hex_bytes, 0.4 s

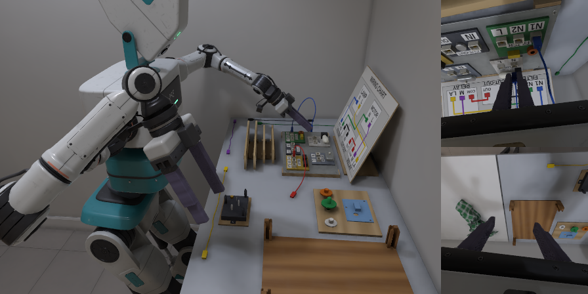R -42 422 567, 41 90 -13, 31 0 95, 89. L 328 621 1307, 72 68 -11, 14 1 99, 12. Base. Camera 699, -2 47 88, 100 5 0

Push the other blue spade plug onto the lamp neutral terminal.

8008008008008008004E18088128F37FA7C67FAFFF800800800
